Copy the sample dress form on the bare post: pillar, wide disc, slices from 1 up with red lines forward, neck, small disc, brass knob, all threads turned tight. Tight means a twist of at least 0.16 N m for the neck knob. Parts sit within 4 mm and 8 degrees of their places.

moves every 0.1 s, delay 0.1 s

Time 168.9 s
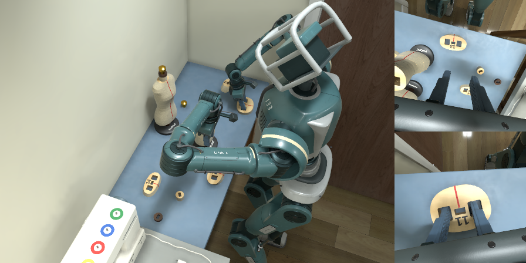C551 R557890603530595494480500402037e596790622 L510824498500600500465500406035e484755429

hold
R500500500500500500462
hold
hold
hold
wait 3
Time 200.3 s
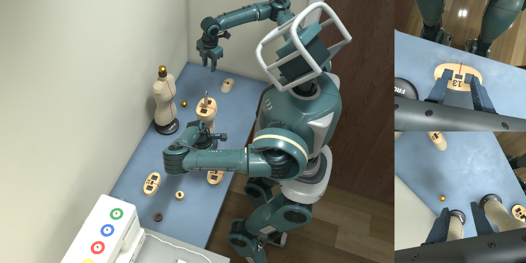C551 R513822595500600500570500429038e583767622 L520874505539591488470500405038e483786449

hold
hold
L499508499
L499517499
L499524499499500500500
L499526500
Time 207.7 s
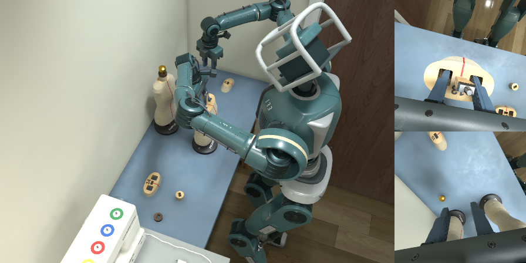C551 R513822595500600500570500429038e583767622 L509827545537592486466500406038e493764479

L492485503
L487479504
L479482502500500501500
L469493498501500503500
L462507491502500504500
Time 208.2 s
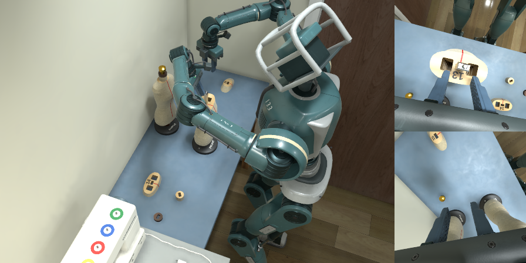C551 R513822595500600500570500429038e583767622 L502820546536592486466500406038e494762480

L458518483502500505500
L459525478502499506500
L461528475502499507500
L465530473502500507500
L468531472503500507500
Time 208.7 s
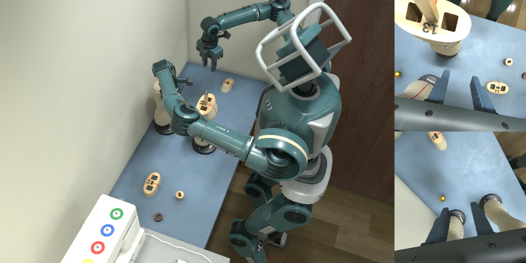C551 R513822595500600500570500429038e583767622 L481830536527596490466500406038e490765473

L470533470503500508500e489505471
L472533469503499508500
L474533469502499507500
L476535468502500507500
L478536468503500507500
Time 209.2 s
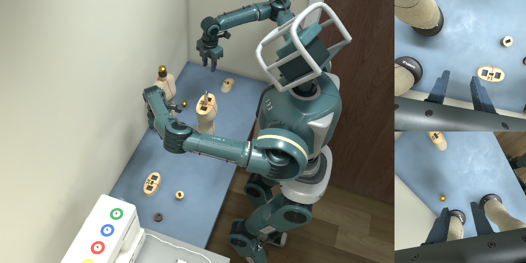C551 R513822595500600500570500429038e583767622 L466848521515599495467500406038e484769458

L479535466503499507500
L481535465502499507500
L483536464502500506500
L486534466502500505500
L488530467501500504500
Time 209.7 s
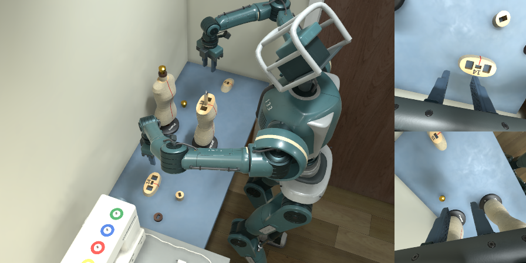C551 R513822595500600500570500429038e583767622 L456867503503600499467500406038e482776444

L492523474501500503500
L495516482e500504492
L497508490e500501496
hold
hold
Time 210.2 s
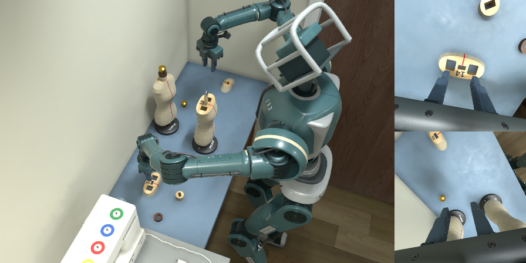C551 R513822595500600500570500429038e583767622 L453876492500600500467500406038e482780436

hold
hold
L499508500
L499517499
L500524498499499500500
L500526499
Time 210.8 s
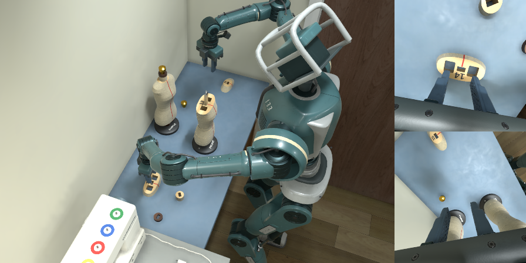C551 R513822595500600500570500429038e583767622 L453880492500600500467500405038e482782437

L500524500
L500520500
L500514500
L500510500
hold
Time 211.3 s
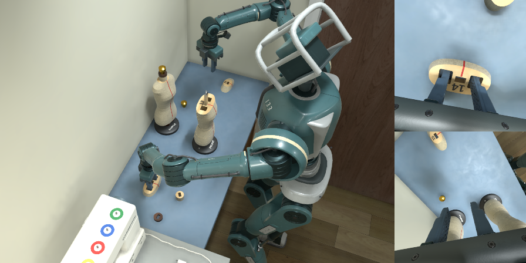C551 R513822595500600500570500429038e583767622 L453890492500600499468499405038e484790441

hold
hold
L500500500500500500462
hold
hold
hold
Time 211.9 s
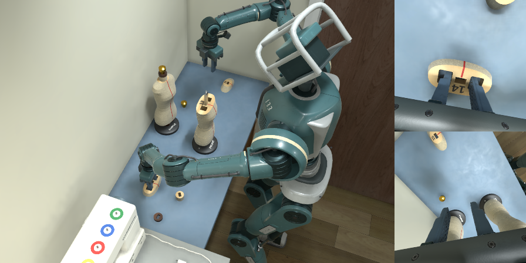C551 R513822595500600500570500429038e583767622 L452891492500600499468499405029e484791441

hold
hold
L500497500
L500491500
L502479502
L505467505
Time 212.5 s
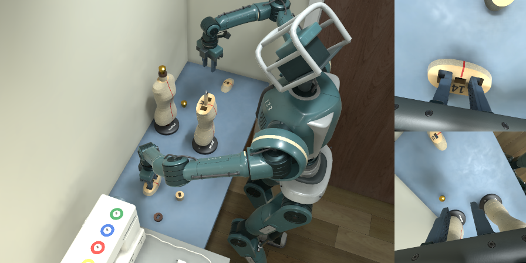C551 R513822595500600500570500429038e583767622 L453889492500600499468499405028e484790441

L510458510
L516453516e496467499
L521452521500501500500
L522452522
L522453522
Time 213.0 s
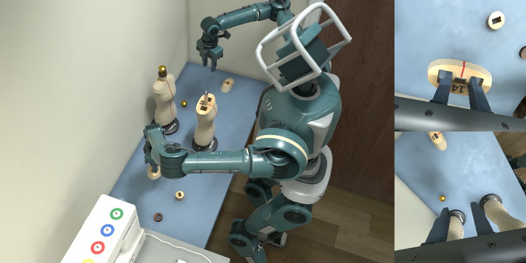C551 R513822595500600500570500429038e583767622 L460866500499600500467500406028e482775438

L521453522
L522453523
L522453523
L522453523500501499500e505472513
L522453522e506472514
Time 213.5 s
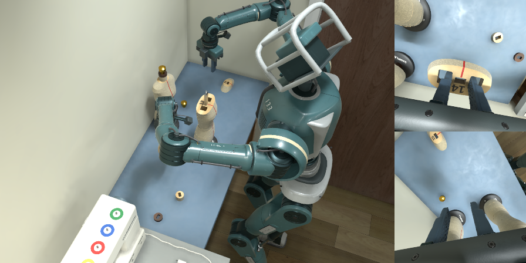C551 R513822595500600500570500429038e583767622 L472841511499600500467500406028e482761441

L522453523500501500500
L522453523
L522453522
L522453522
L523455523
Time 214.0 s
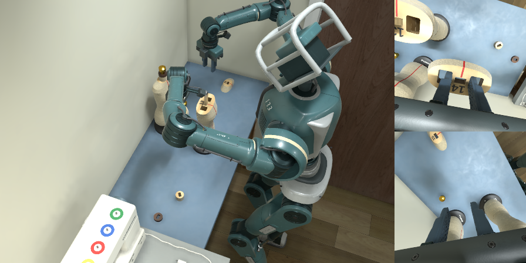C551 R513822595500600500570500429038e583767622 L483816523499600500466500406028e486748449

L523456525500501500500
L526460527
L530469528e516482528
L532484528e515488528
L530499526e512496527
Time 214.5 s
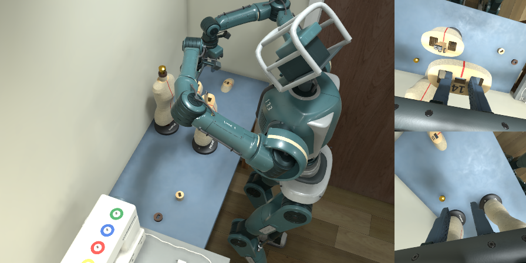C551 R513822595500600500570500429038e583767622 L497797536499600500465500406028e493738460

L526509522e509502524
L521513517
L514513511
L506514505
L501511501
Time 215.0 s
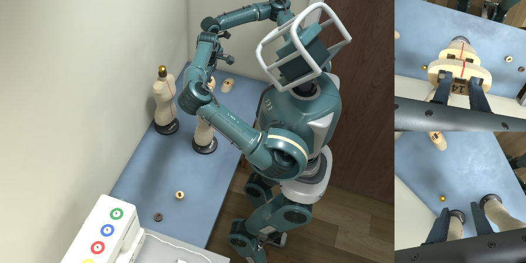C551 R513822595500600500570500429038e583767622 L508801546499600500465500406028e498738472

L500506500
hold
hold
L499501500500500500507
L499504500
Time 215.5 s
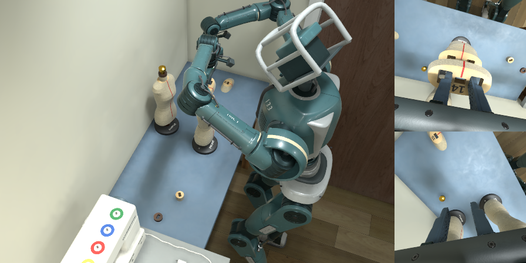C551 R513822595500600500570500429038e583767622 L508804546499600500465500406029e497739472

L499508500
L500511500
L501513500
L501514500
L500519500
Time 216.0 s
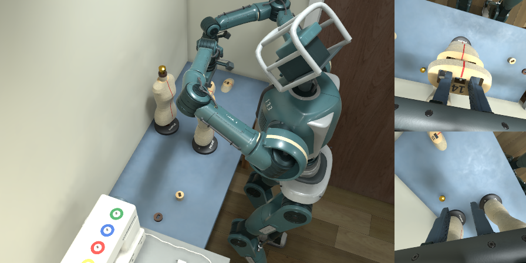C551 R513822595500600500570500429038e583767622 L508809546499600500465500406029e496742473

L500525500
L500528500
L500526500
L500520500
L500514500e500504504
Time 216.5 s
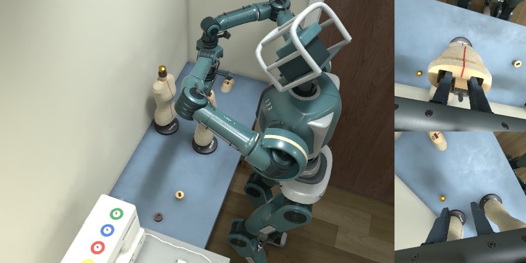C551 R513822595500600500570500429038e583767622 L508821546499600500465500406029e495747474

L500507500
hold
hold
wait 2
Re500490499
Re500481498
